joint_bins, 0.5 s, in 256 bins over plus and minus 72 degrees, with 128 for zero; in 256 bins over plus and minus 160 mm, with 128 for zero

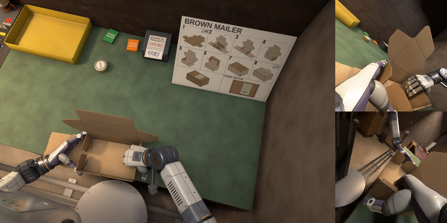R joints 0 46 -41 110 70 -57 -67, 295 -149 907, 0 4 -100, -9 100 4, 35, tips 72 5 111, 20 57 124, 4 52 125, -13 54 122, -28 56 110. L joints -29 16 -18 87 139 -43 -58, 280 40 932, 6 -100 -8, -100 -6 -4, 96, tips 2 28 114, 27 -138 104, 4 -131 119, -15 -129 111, -35 -122 86. Torso joints 925. Base. Camera 208 -292 1871, 32 7 -94, 25 -97 1

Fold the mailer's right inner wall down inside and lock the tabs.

121 128 136 118 163 133 96 91 136 130 123 128 128 128 127 131 128 128 128 128 128 128 128 128 128 128 128 128 128 128 255 128 128 128 128 128 128 128 128 128 128 128 128 128 128 128 128 128 128 128
